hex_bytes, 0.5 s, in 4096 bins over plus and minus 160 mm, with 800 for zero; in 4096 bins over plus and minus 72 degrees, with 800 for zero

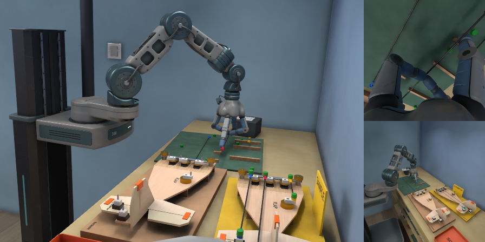R 203 400 1376, 0 100 0, 93 0 -36, 0, tips 0 -7 128, 105 0 152, 0 8 128, -109 0 150. Base. Camera 1254, 1 24 97, 100 -4 0

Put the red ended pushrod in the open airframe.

34076C662805806819FFF8008008008008008008008008008028007F9800800800
